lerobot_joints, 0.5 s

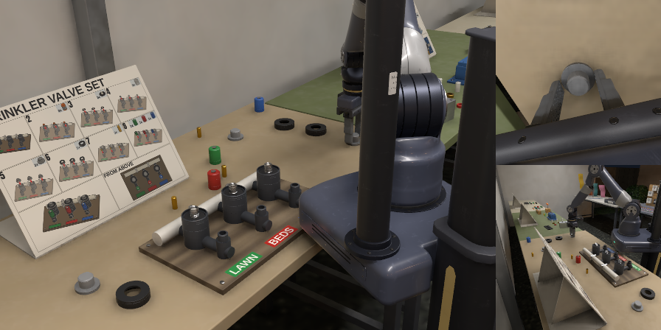R joints 23 52 88 0 39 -50, 483 -183 22, 0 0 -100, -45 89 0, 44. Torso joints 541. Base. Camera -694 640 646, 82 -36 -44, -42 -91 -5
{"j1.pos": 23.4, "j2.pos": 52.0, "j3.pos": 88.4, "j4.pos": 0.1, "j5.pos": 39.3, "j6.pos": -50.3, "grip.pos": 40, "t1.pos": 541.3, "forward.pos": 0.0, "left.pos": 0.0, "turn_left.pos": 0.0}

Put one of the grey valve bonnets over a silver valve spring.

{"j1.pos": 23.4, "j2.pos": 52.2, "j3.pos": 88.3, "j4.pos": 0.0, "j5.pos": 39.3, "j6.pos": -50.2, "grip.pos": 17, "t1.pos": 541.3, "forward.pos": 0.2, "left.pos": -0.2, "turn_left.pos": 0.0}
